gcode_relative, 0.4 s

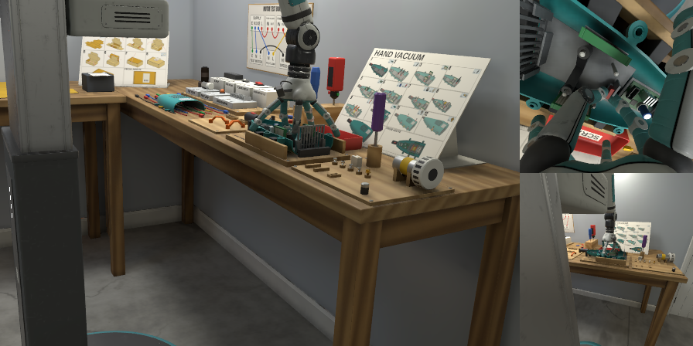R 536 -25 894, -5 0 -100, 38 93 -2, 73, tips 0 -8 147, 112 -37 129, 5 9 148, -68 93 131, -110 -36 130. Base. Camera -221 -1229 1179, 46 84 -27, 88 -47 4

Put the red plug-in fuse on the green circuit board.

G91 G1 X0.2 Y-0.9 Z7.8 A0.0 B0.0 C0.0 S57.8
